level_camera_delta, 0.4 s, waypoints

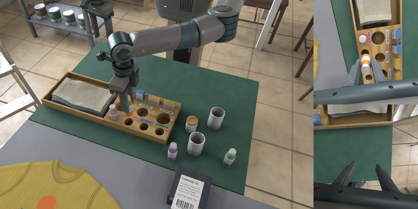R -238 652 975, 0 100 0, -84 0 54, 66. L -93 678 580, 1 100 0, 34 -1 94, 31. Camera 1579, 1 76 65, 100 -2 0

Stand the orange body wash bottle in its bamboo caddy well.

R501500500500500500500 L494534500499500501497
